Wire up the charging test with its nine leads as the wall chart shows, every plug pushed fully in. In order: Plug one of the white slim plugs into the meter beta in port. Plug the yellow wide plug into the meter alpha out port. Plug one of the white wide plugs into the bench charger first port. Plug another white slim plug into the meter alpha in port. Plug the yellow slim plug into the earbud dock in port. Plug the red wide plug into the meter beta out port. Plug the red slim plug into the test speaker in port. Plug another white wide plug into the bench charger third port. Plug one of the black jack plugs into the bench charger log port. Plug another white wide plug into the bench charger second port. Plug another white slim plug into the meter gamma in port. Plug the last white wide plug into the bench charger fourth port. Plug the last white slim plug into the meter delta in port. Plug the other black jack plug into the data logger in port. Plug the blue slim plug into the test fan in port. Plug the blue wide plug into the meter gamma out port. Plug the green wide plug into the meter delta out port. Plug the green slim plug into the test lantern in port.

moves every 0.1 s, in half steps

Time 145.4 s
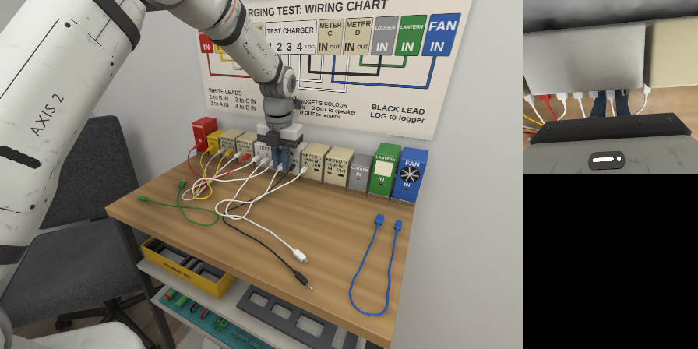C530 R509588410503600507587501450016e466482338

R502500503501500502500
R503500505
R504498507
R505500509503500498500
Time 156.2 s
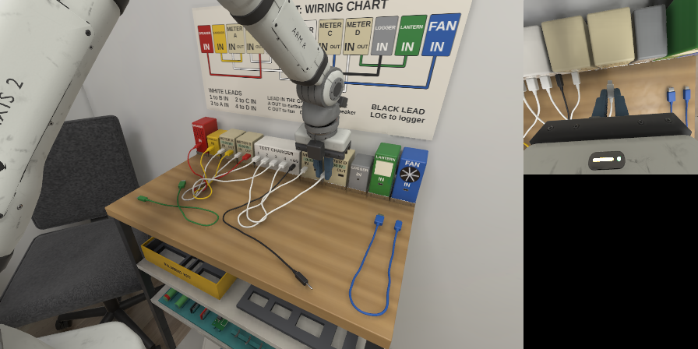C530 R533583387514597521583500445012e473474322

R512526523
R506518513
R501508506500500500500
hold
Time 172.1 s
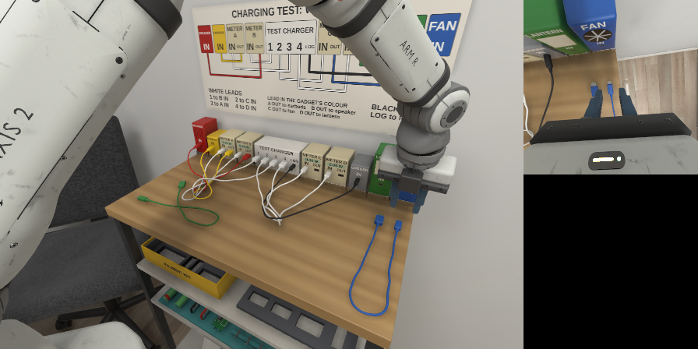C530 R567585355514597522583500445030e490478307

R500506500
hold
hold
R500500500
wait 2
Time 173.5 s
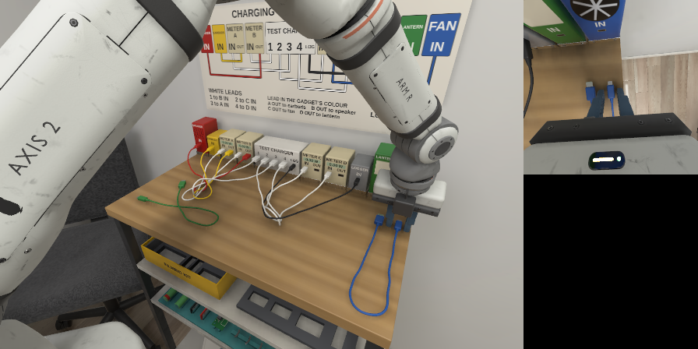C530 R566596355514596523586500449023e493482309

R500508500
R500506500
hold
R500504500
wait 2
R500504500498500501477
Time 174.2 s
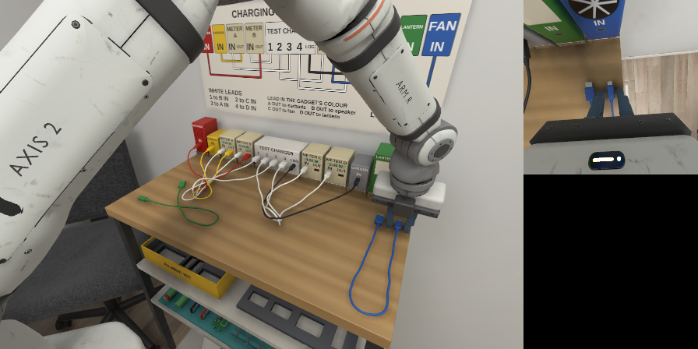C530 R566597355514596522586500449023e494483309

hold
hold
hold
R498504501
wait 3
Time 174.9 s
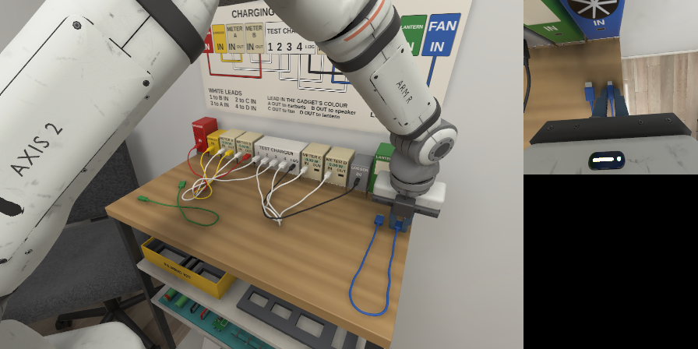C530 R567597355514597522586500449012e494483309

R498490501
R498474501
R500444500
R501426502
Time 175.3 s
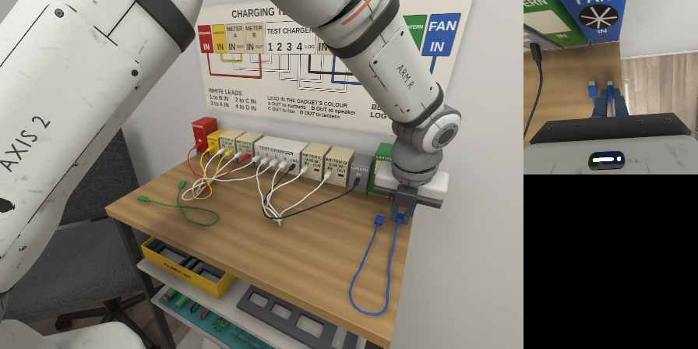C530 R566590355513597522586500449012e492481308

R507430512500498500500
R515452528
R524484546
R529508555500498500500
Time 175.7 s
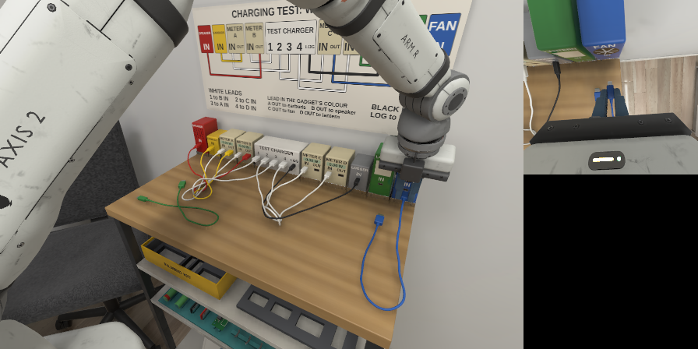C530 R570582361513597522586500449012e490480309

R527528551
R521532538
R512526523
R507516512
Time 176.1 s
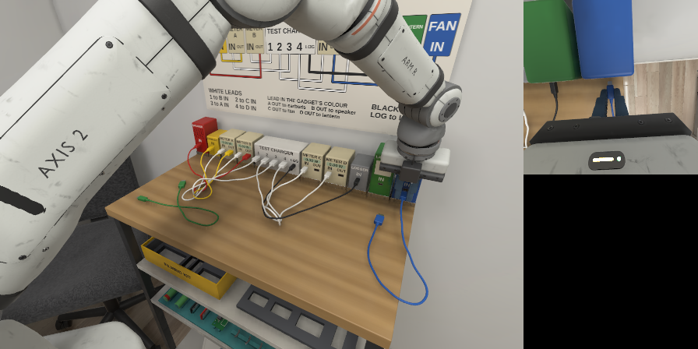C530 R573587368513597522587500450012e495487314

R503508505
hold
hold
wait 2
R503498501
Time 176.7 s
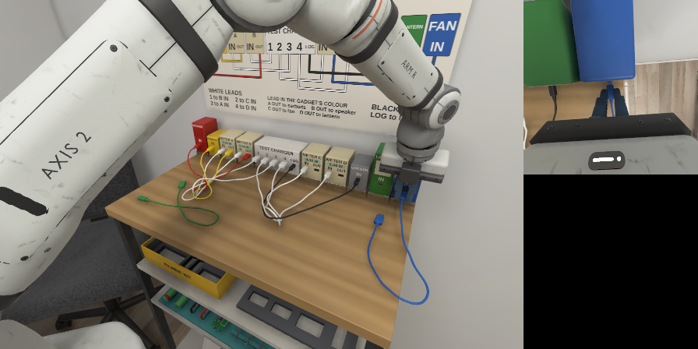C530 R574588369513597522587500450012e495488315

R505496504
R507496507
R505498509
R505500509
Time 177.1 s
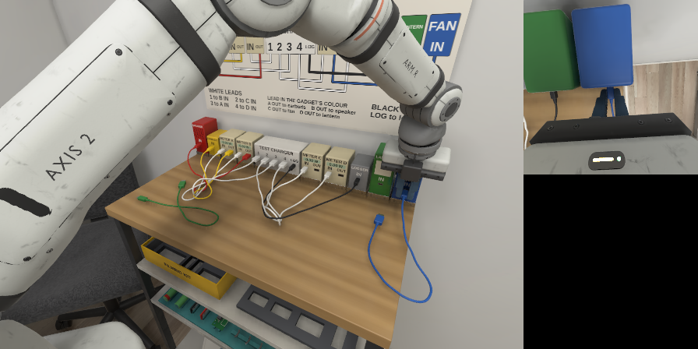C530 R575587370513597522587500450012e496489315

R505502509
R505502509
R507502512
R508502514
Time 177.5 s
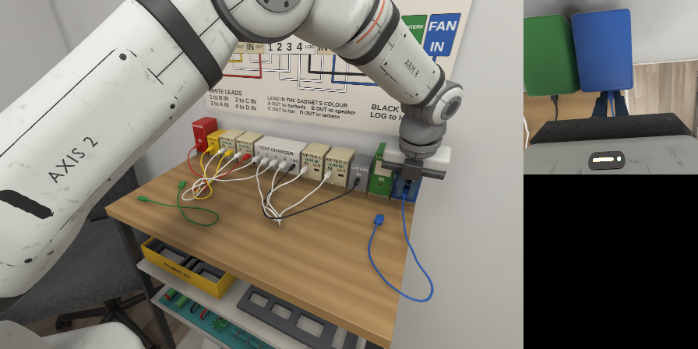C530 R576587371512597521587500450012e496490316

R509502515
R508502516
hold
R503502508
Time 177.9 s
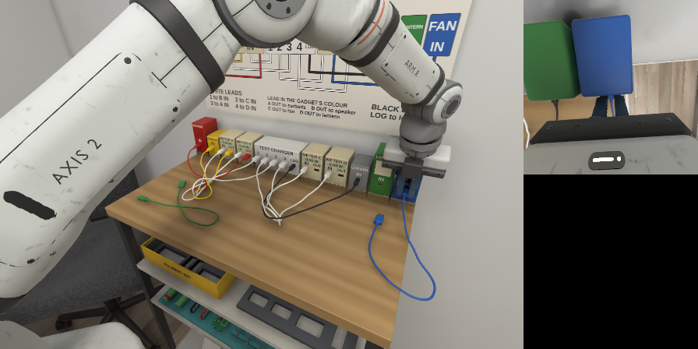C530 R576587372512597521586500450012e497491317

R502502503
R500502500
hold
hold
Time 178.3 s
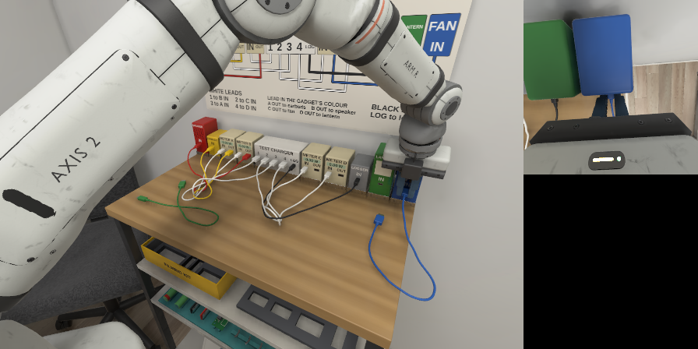C530 R576587372513597522587500450012e497491316

R500502500500500500510
R500502500500500500504
hold
hold
hold
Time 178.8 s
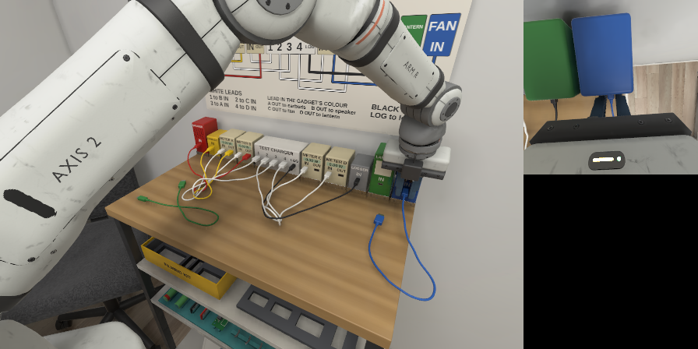C530 R576588372513597522587500450016e497491316

hold
R498488497
R495476491
R492464486
R489460486500500500514
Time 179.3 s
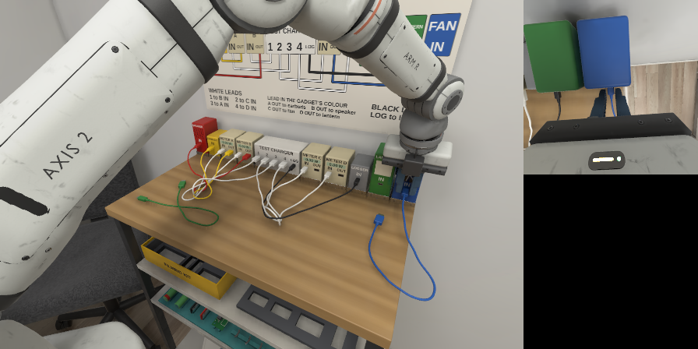C530 R575584370513597522587500450016e495488315

R480470482
R467484478
R452494471
R441498466
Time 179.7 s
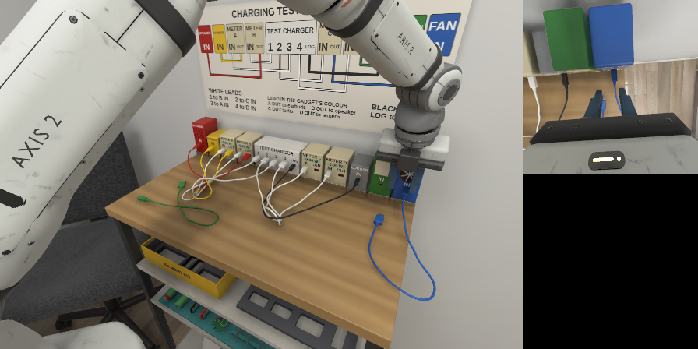C530 R569580366513597522587500450030e490481311

R441502466
R449508471
R468520482
R483526492
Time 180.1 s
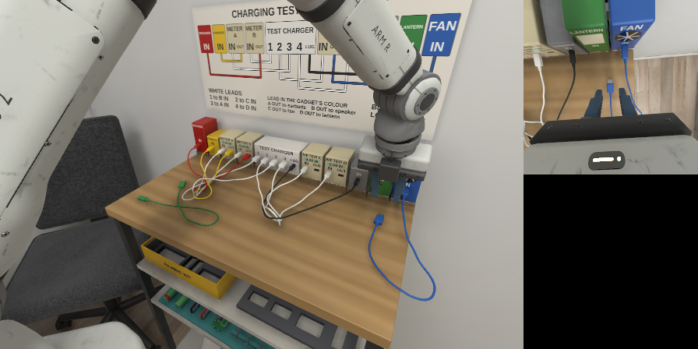C530 R559581360514597522586500450030e484474308

R495526496
R499516498500498500500
R500508500
hold
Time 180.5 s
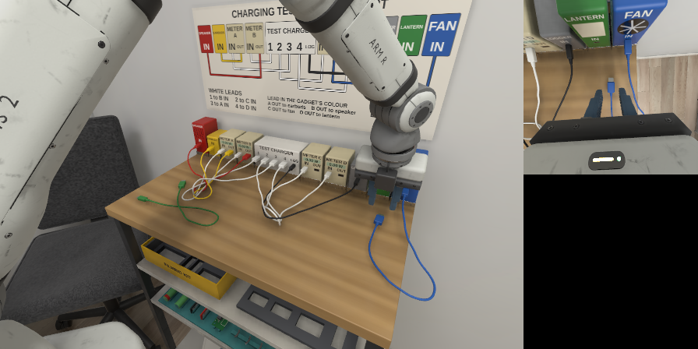C530 R558585360513597522587500451030e485475308

R500500500
hold
hold
hold
R500514500500502500500
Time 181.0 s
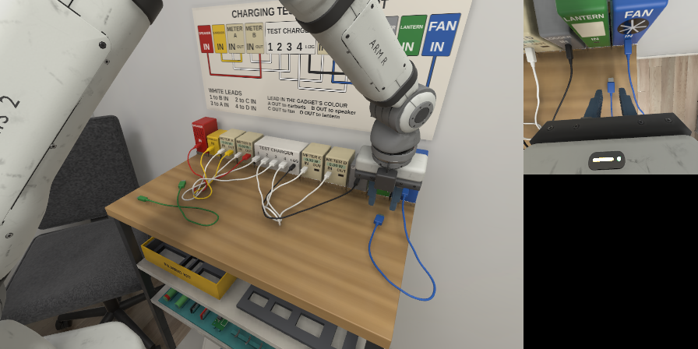C530 R558585360513597522587500451030e485475308

R500528500500504500500
R501538502501508502500
R501536502500510500500
R500534500
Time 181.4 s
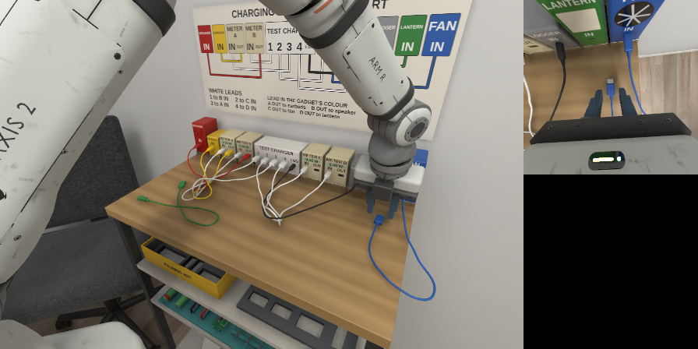C530 R558592360514597522584500446030e487478310

R500528500500504500500
R500520500
R500514500
R501510502
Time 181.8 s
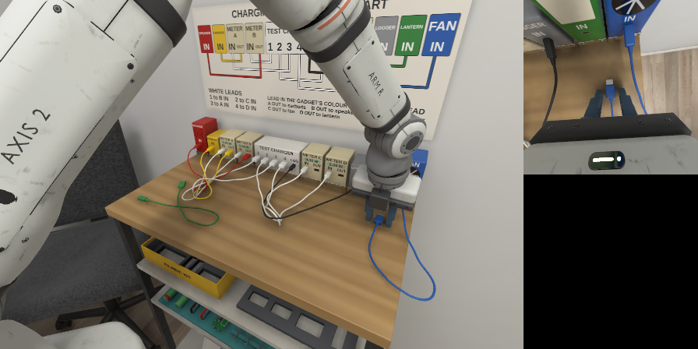C530 R558596360514597522583500445030e489480311

hold
hold
R500504500500500500470
hold
R501502502
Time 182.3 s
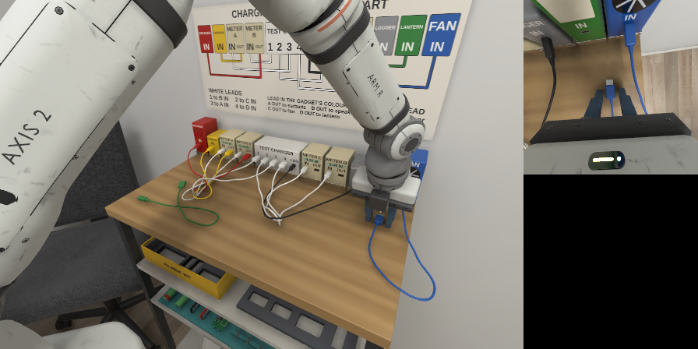C530 R558597360514597522583500445030e489480311

hold
hold
hold
hold
hold
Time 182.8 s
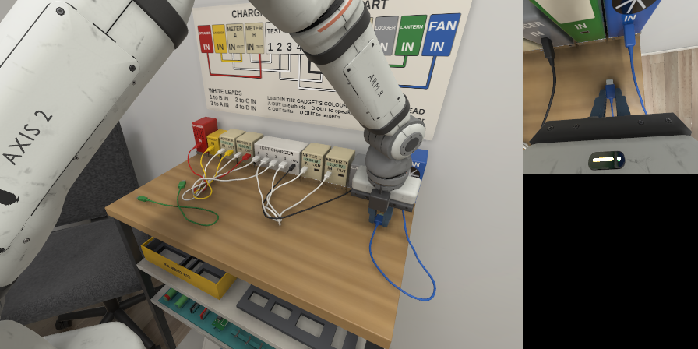C530 R558597360514597521583500445016e489480312

R500490500
R500474500
R500444500
R497426502
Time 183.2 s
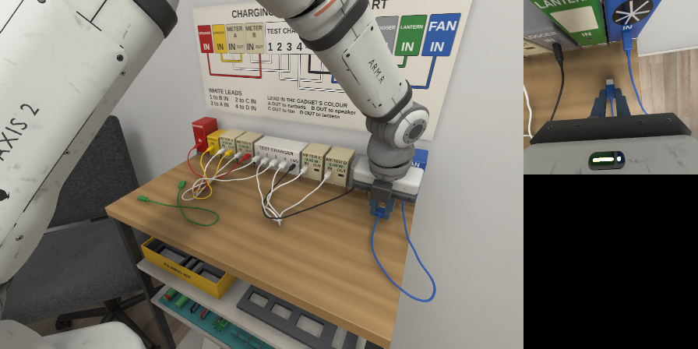C530 R558592360514597522583500445016e487478310

R489430512
R475448525500498500500
R456472543
R438488560500496500500
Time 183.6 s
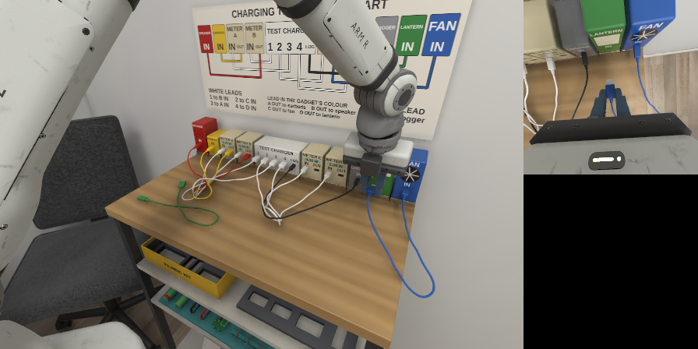C530 R552580366514597522584500446016e481472310

R425500572
R419500578500496500500
R417500579501496502500
R421502577501494502500
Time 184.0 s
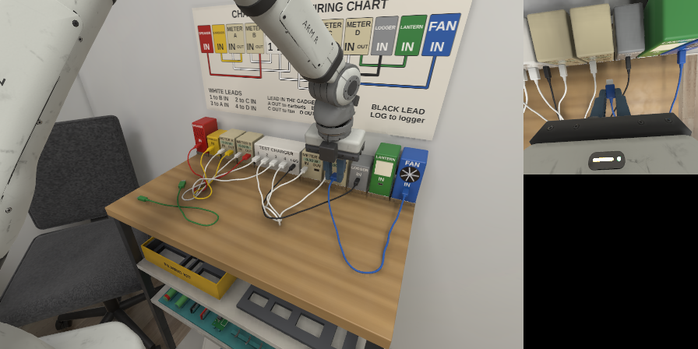C530 R536580382514597522585500448016e473471316

R434512572
R450520564500496500500
R474528549
R492532536
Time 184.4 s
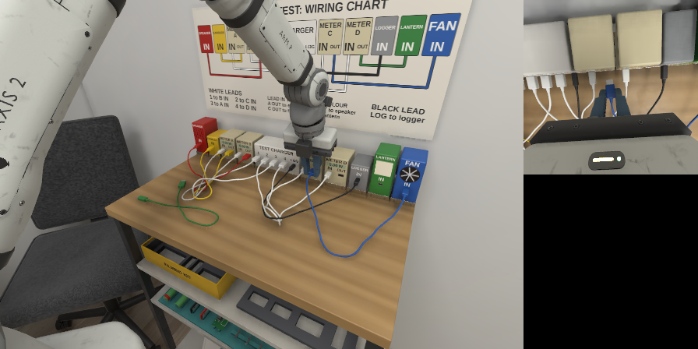C530 R527585394513597522587500450016e470473324

R502526522
R504516514
R503506505
hold
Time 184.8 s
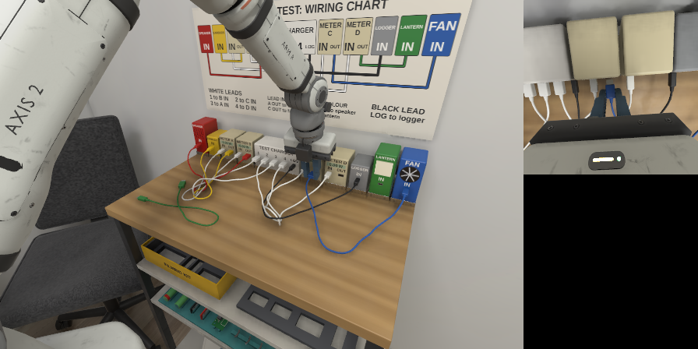C530 R528588396513597522587500450016e471476327

hold
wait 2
R501500502
R504498502
R505498504
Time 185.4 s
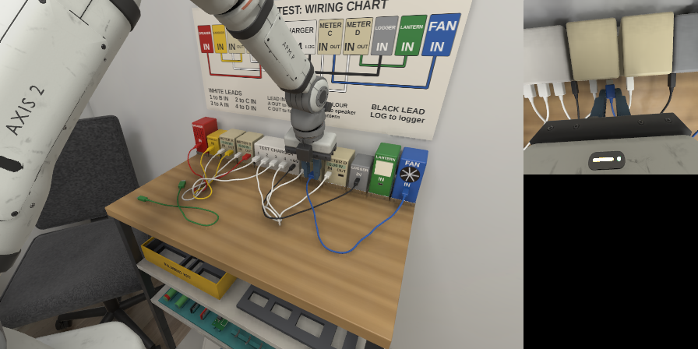C530 R528588396513597522587500450016e472476327

R506498506
R505500509
R506500510
R507502512
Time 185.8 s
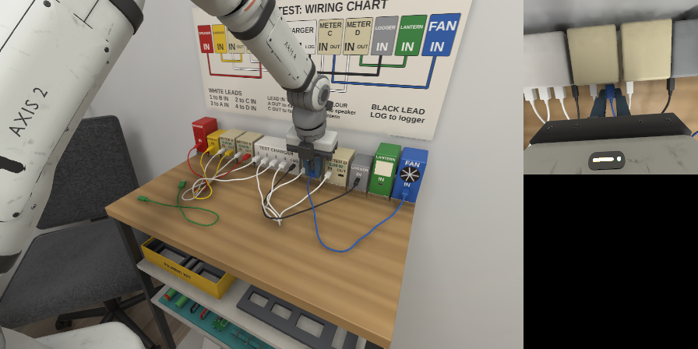C530 R529588398513597522587500450016e472477327

R507502512
R509502515
R511502517
R511502517
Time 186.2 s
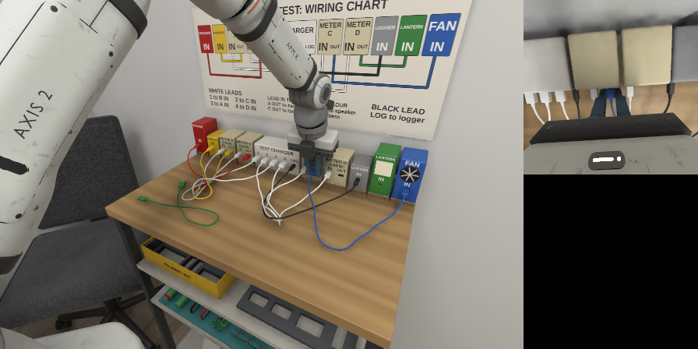C530 R530587399512597522587500450016e473479328

hold
R505502509
R502502503
R500502500
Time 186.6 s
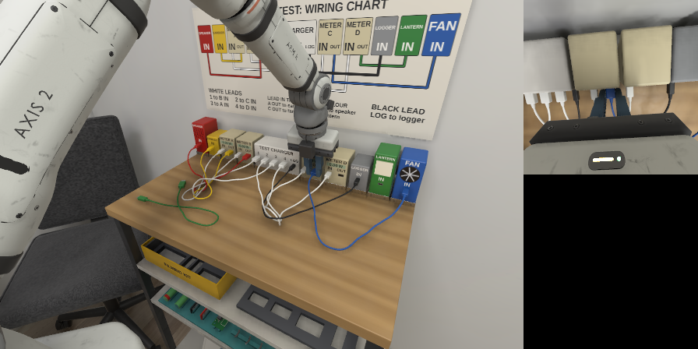C530 R530588399513597522587500450016e473478328

hold
hold
R500502500500500500510
R500502500500500500504
hold
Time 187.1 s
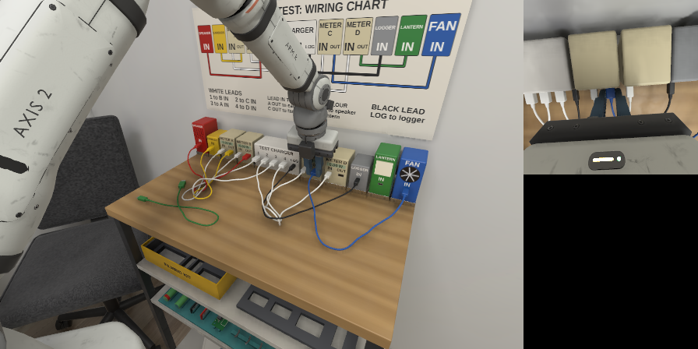C530 R530588399513596523587500450017e473478328

hold
hold
hold
hold
R499488498
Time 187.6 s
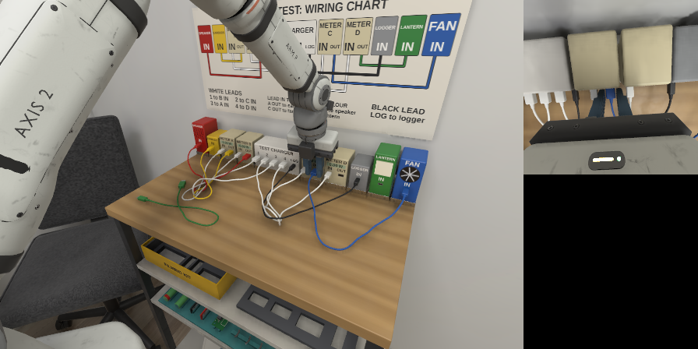C530 R530588399513597523587500450020e473478328

R497472495
R494450490
R488436489500498500510
R473438491500496500500
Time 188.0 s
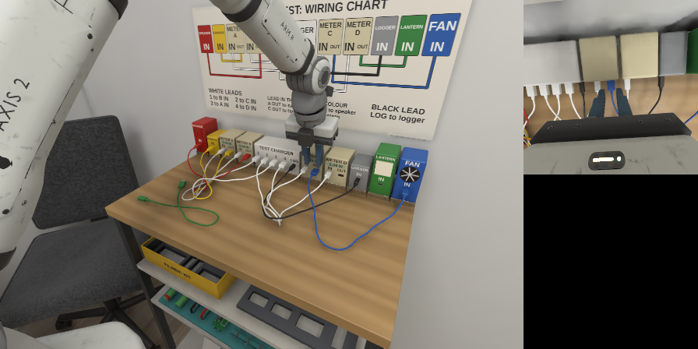C530 R528577397513596523587500451024e470474325

R456454497500494500500
R432478504498490501500
R414492509498486501500
R399498511500482500500
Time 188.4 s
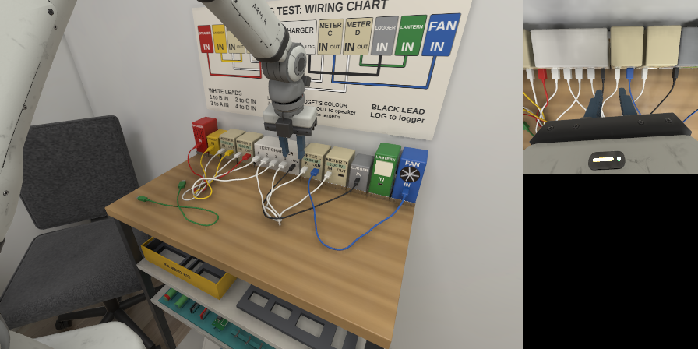C530 R516573398511597523590500456030e462468321

R391498511500482500500
R390498512500482500500
R388500513500480500500
R388500513501480502500
